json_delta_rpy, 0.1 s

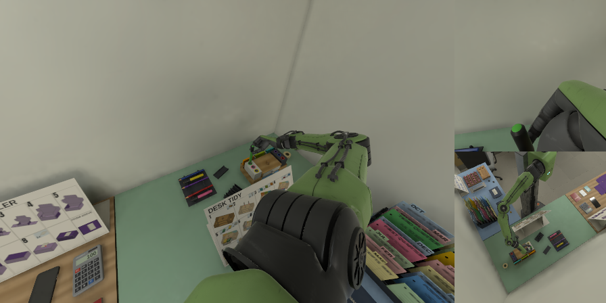R 377 -582 212, 39 66 -65, 86 -51 0, 5, tips 15 33 125, 15 60 126, 6 45 62, -10 43 56. Base. Head -49 46. Camera 103 -61 793, 46 -52 -72, -75 -66 0

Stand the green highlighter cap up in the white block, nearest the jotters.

{"arm": {"position": {"x": 0.0, "y": -0.1, "z": -4.1}, "grip": 0.00}}
